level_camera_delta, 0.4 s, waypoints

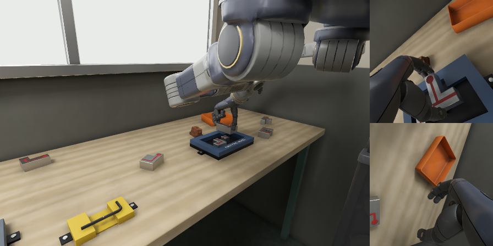R 388 211 1145, 31 76 56, -90 43 -8, 63, tips 15 8 125, 24 85 126, 6 85 126, -10 40 66, -22 39 60. L 183 291 852, 0 100 0, 67 0 -75, 71, tips 15 -3 125, 24 -89 125, 6 -90 125, -11 -43 56, -22 -42 51. Base. Camera 377, 1 32 95, 100 -2 0

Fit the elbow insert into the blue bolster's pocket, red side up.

R500500500500500500501t500500500i500500500m500500500r500500499l500500500 L500501500501502498485t503454491i498525498m500521496r500500500l500500500 B500500500
